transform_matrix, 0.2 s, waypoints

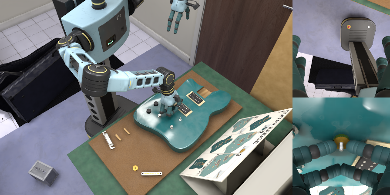R 513 -114 65, 26 -2 -97, 7 100 0, 10, tips 19 -13 109, 19 14 109, -19 5 108, -19 -6 107. L 350 217 300, 0 0 -100, 0 -100 0, 112, tips 19 66 131, 19 -66 131, -19 -66 131, -19 66 131. Base. Camera 765 -708 1016, -34 50 -80, 85 53 -3
right matrix: -0.963 0.073 0.258 0.513 0.070 0.997 -0.018 -0.114 -0.259 0.000 -0.966 0.065; gripper: 0.010; thumb: 0.019 -0.013 0.109; index: 0.019 0.014 0.109; middle: -0.019 0.005 0.108; ring: -0.019 -0.006 0.107
left matrix: 1.000 0.001 -0.001 0.350 0.001 -1.000 -0.002 0.217 -0.001 0.002 -1.000 0.300; gripper: 0.112; thumb: 0.019 0.066 0.131; index: 0.019 -0.066 0.131; middle: -0.019 -0.066 0.131; ring: -0.019 0.066 0.131
base: 0.000 0.000 0.000

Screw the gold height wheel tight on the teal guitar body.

right matrix: -0.964 0.071 0.257 0.513 0.068 0.997 -0.019 -0.114 -0.258 -0.001 -0.966 0.064; gripper: 0.000; thumb: 0.019 -0.007 0.105; index: 0.019 0.005 0.103; middle: -0.019 -0.002 0.103; ring: -0.019 0.000 0.103
left matrix: 1.000 0.001 -0.002 0.350 0.001 -1.000 -0.002 0.217 -0.002 0.002 -1.000 0.300
